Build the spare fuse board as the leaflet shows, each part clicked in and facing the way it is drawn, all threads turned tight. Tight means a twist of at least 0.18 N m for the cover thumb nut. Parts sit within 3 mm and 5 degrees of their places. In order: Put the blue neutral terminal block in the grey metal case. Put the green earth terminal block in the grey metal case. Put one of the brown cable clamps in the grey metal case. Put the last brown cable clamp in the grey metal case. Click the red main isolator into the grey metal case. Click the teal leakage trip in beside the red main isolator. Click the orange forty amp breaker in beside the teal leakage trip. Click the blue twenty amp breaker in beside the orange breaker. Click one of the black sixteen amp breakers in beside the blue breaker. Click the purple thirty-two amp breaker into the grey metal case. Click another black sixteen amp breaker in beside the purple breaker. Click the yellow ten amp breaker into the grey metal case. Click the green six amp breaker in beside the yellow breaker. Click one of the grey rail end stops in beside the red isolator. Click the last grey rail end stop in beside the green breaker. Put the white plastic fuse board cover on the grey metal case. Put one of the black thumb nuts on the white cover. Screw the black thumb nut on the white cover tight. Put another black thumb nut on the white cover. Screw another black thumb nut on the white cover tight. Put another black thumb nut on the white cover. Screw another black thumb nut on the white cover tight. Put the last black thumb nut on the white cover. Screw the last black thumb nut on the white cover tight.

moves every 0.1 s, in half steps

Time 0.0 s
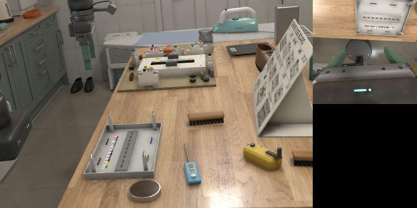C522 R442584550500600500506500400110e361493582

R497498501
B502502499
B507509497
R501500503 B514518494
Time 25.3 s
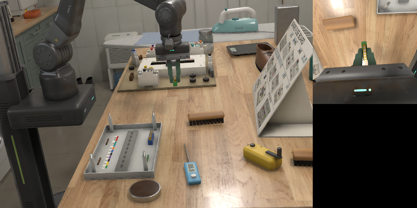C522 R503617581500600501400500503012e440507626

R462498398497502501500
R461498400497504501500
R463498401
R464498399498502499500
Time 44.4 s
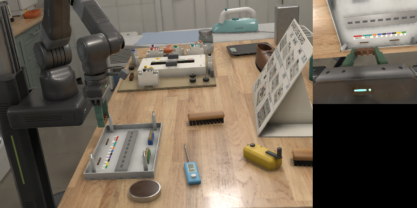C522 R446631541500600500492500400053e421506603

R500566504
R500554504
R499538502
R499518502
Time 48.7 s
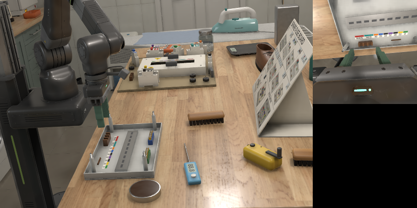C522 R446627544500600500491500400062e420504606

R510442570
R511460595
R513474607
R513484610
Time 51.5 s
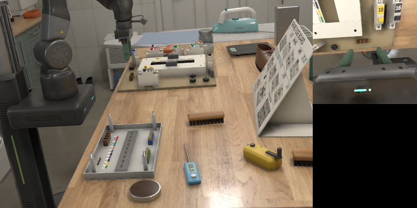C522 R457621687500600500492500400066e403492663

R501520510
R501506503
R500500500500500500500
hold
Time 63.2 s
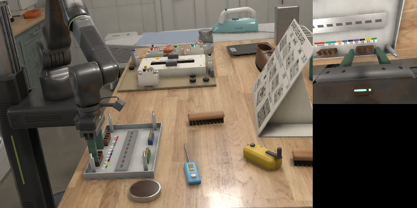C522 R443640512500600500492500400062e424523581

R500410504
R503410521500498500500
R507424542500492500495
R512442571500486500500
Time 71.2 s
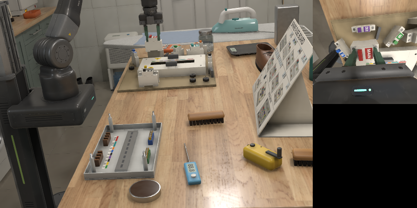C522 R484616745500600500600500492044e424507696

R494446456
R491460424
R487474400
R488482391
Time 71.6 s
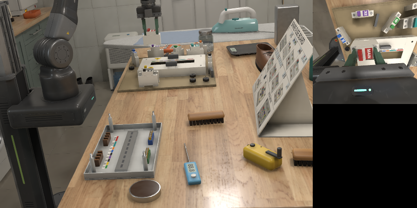C522 R482608731500600500600500492044e418500684

R488488388
R488490388
R488494388
R488496388
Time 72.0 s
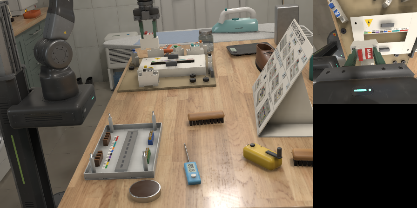C522 R480606707500600500600500492044e412495671

R488496388
R488496388
R488498388
R488498388
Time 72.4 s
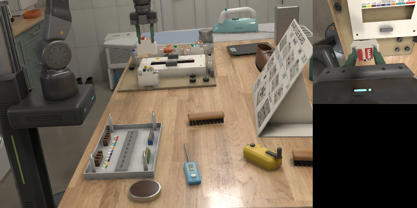C522 R478606683500600500600500492044e407492661

R488498388
R488498388
R489498389
R489498389
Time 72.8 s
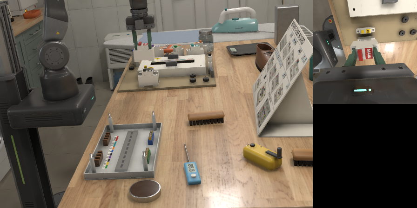C522 R475606659500600501600500492044e402491654

R490500388
R490498388
R490498388
R488498388
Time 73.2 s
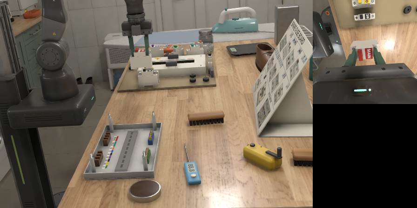C522 R473606635500600501600500492044e401491650

R490498388
R490498388
R490498388
R490498388
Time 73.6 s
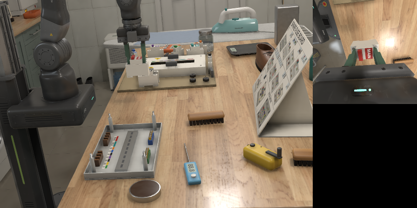C522 R471606611500600501600500492044e405491645

R490498388
R490500388
R489500389
R489500389
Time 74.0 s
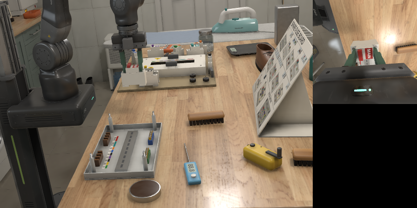C522 R469606588500600501600500492044e411493636

R490502388
R490506388
R489508389
R488512391
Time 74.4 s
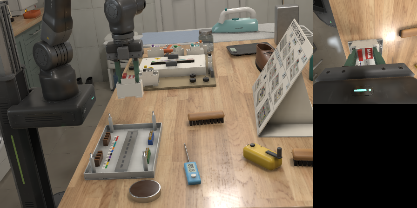C522 R467607564500600501600500492044e418497624

R490520399500502500500
R492530415
R494544449
R497558482
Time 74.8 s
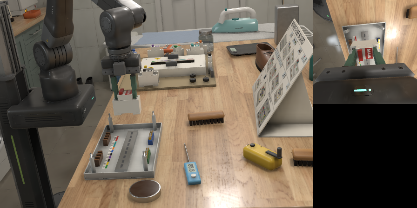C522 R465614545500600501600500491044e424504611

R498564499
R499562502
R499552502
R499538502
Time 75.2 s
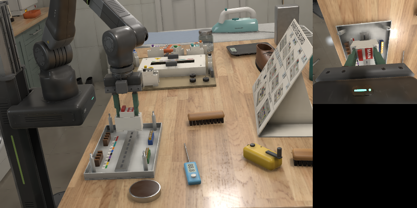C522 R465628545500600501600500491044e429509605

R498518503
hold
hold
hold
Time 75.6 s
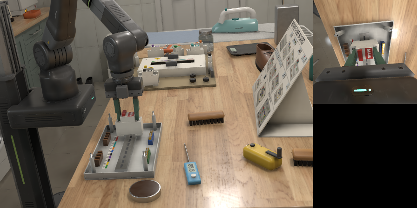C522 R465630545500600501600500491044e430509604

R499498502
hold
R500498504
R498498506
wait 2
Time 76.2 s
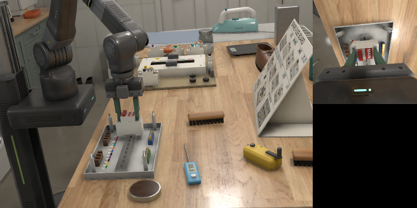C522 R465631546500600501600500491044e430509605

hold
R498504503
R498510503498500499500
R499512502
R499512502
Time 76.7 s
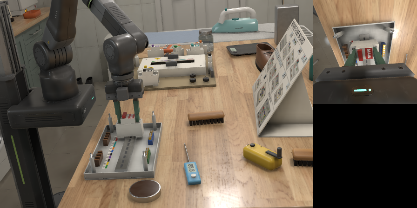C522 R465633546500600500600500491044e431510604

R499514502
R499518502
R499526502
R499534502
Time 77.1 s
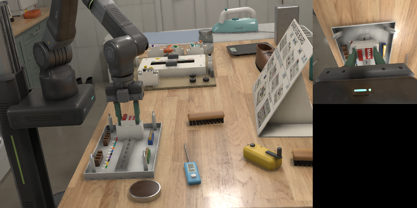C522 R465634546500600500600500491044e432511603

R498534503
R498532503500500500500
R498520503
R498506503
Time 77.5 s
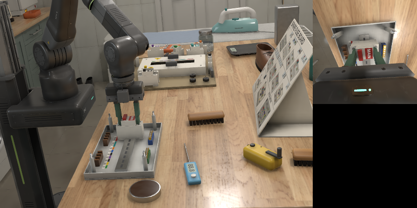C522 R465634546500600500600500491044e432511603

R498498503
R498492503
R498490503
hold
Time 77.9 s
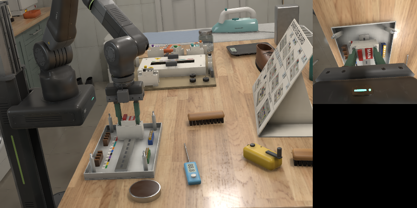C522 R465634546500600500600500491044e431511604

hold
R498490503500500500510
R498490503500500500507
hold
hold
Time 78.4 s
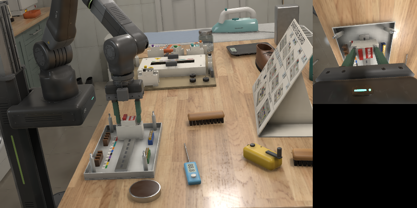C522 R465633546500600500600500491054e431510604

hold
hold
hold
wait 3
R499482502
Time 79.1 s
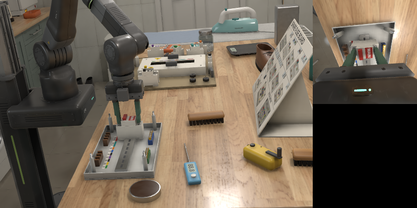C522 R465633546500600500600500491051e431510604

R500464504
R501446513
R506440528500500500506
R518446558500498500500
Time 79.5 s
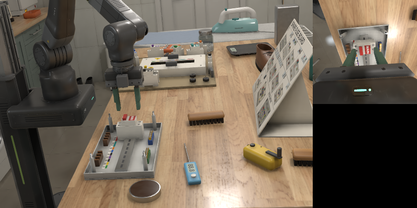C522 R466622550500600500600500491055e427506609

R530460587
R535474602500498500500
R536484605500498500500
R536488608
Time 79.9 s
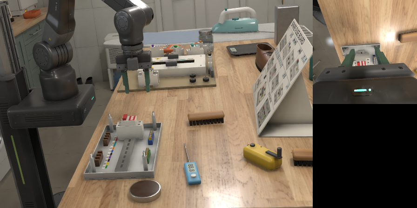C522 R474617571500600499600500493057e425500623

R536492608500498500500
R534494607
R534496607503498499500
R536498608503496499500
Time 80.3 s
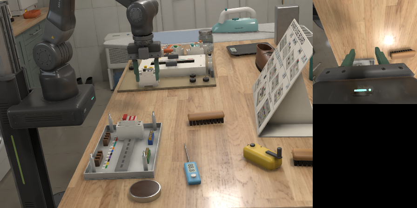C522 R482616594500600500600500495057e424497634

R537498606
R537498606500498500500
R536500605
R534500607501498498500
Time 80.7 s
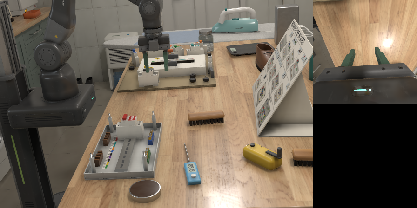C522 R489616617499600499600501496057e424496643

R537500606
R537498606503496499500
R536498605
R536500605
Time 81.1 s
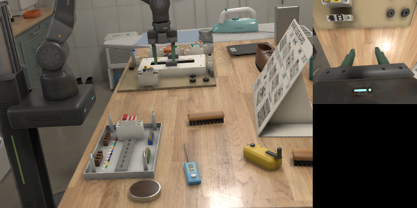C522 R497616640500600500600500498057e427497651

R537500606500498500500
R536500605
R536498605501498498500
R537498603
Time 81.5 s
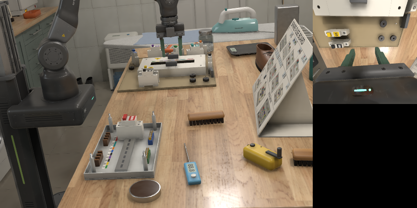C522 R505616663500600499600500500057e431500660

R536500605503496499500
R536500605
R536498605
R536498605500498500500
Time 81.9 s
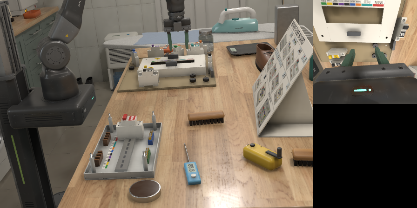C522 R513616686500600500600500501057e437504670

R534498604
R535500602501498498500
R535500602503498499500
R535502602
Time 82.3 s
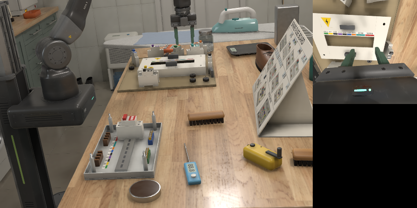C522 R521616709500600500600500503057e443511682

R536502605501498498500
R534504604501496498500
R535508602
R535516598500498500500
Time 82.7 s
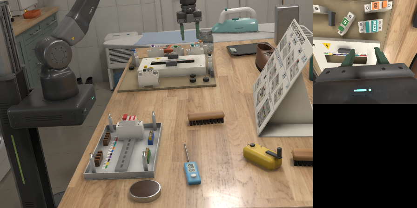C522 R529618732500600499600500505057e450522694

R532520591
R521524565503498499500
R511522535
R503512511
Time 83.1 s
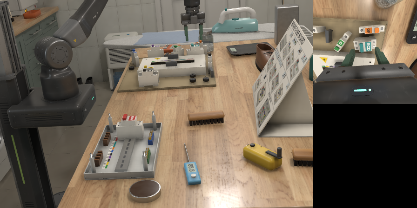C522 R533623744500600500600500506057e455534703

R499504502
hold
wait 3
R498496496
hold
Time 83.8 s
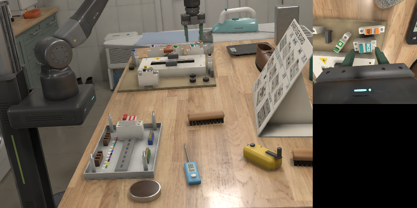C522 R533623744500600500600500506057e455534703

R498496496
hold
hold
hold
R497508498
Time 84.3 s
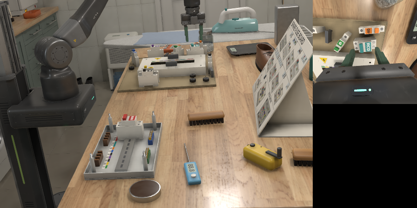C522 R533623744500600500600500506057e455534703

R498522496
R499536497
R498542499
R498534499
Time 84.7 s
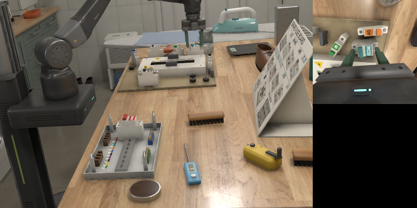C522 R533631744500600500600500506057e457536704

R497524498
hold
R498502499
hold
R498498499498500499460
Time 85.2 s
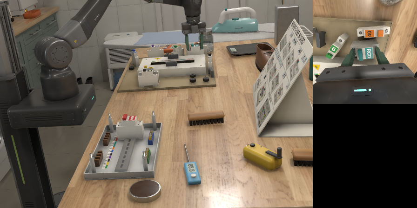C522 R533634744500600500600500506057e458538705

R497498498498500499460
R497498498500500500460
hold
R498498499500500500460
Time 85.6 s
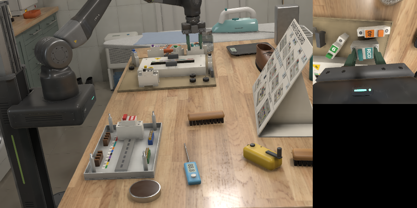C522 R533634744500600500600500506044e457538705

R498498499500500500490
R498498499500500500490
R498498499500500500490
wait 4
R498482499
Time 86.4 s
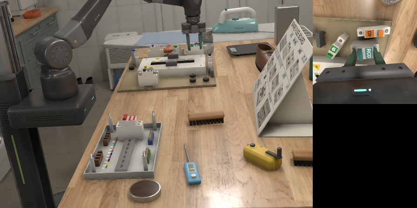C522 R533634744500600499600500506044e457538705

R498462499
R498430499
R498408496
R496410495
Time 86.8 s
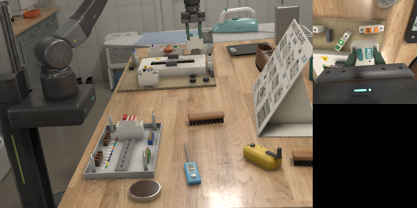C522 R533618744500600499600500506044e455533703

R494426487
R485446460
R475458430
R468470409501502498500
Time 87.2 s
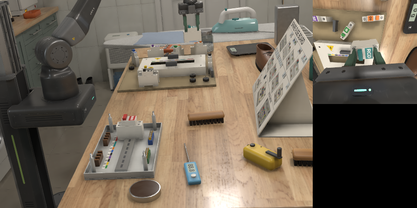C522 R530608734500600500600500506044e450524697

R464480399
R462488396500502500500
R462490396499502502500
R463492394499502502500
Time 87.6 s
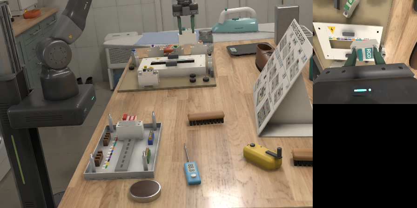C522 R522606711500600500600500504044e443512684

R463494394500502500500
R462494396500504500500
R463494397
R464496395
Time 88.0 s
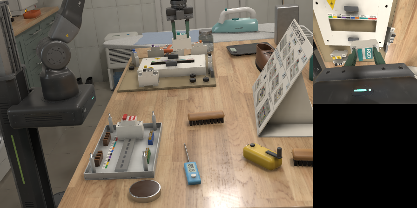C522 R515606689500600500600500502044e436504672

R463498394500502500500
R462498396
R462496396497502501500
R463496397497502501500
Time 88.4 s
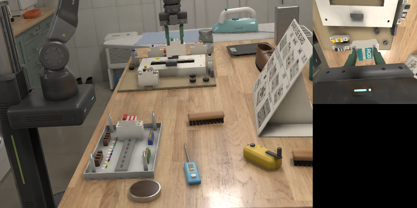C522 R508606666500600500600500501044e429499662

R463498397500502500500
R464498395500502500500
R464496395
R462496396500502500500
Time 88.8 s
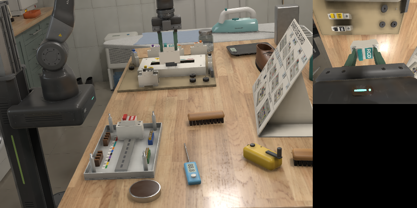C522 R500606644500600500600500499044e424496654

R461498397
R463498397497502501500
R463498397497504501500
R463496397
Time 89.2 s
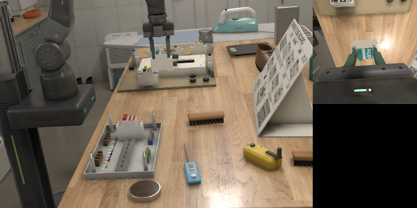C522 R493606621500600500600500497044e420495647

R463498397
R463498397500502500500
R466498396
R464498395497502501500
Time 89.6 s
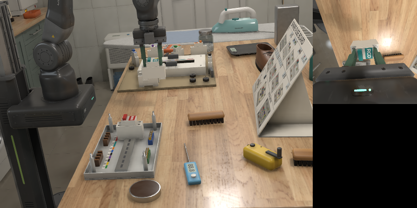C522 R485606599500600501600500496044e419495639

R463498397497502501500
R465498398
R465498398500502500500
R466498396500504500500
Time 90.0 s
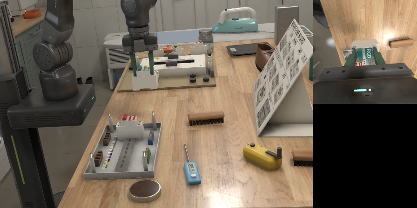C522 R478606576500600501600500494044e420497630

R463500397
R463502397497502501500
R465504398
R464508399498502499500
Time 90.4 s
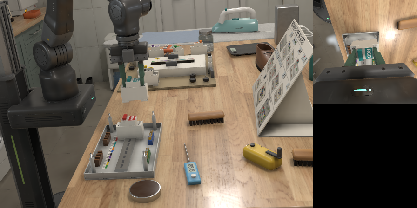C522 R470607553500600500600500493044e422500619

R465512402500502500500
R467518410
R474528425497502501500
R483546456
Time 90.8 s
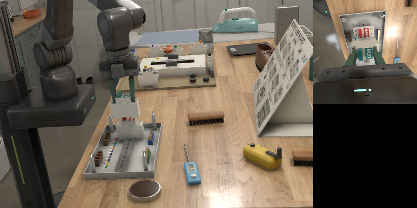C522 R464613535500600500600500491044e425506606

R492558486
R499562502500500500500
R501562503
R499552502
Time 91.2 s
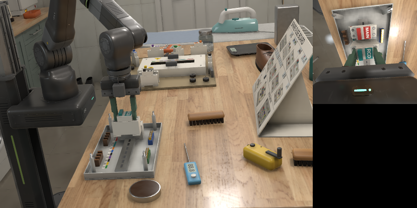C522 R464627534500600500600500491044e429511600

R498536503
R498516503
hold
hold
hold
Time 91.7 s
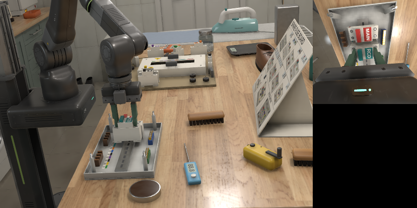C522 R464630534500600500600500491044e431513598

R499498502
R498498503
R498498506
hold
hold
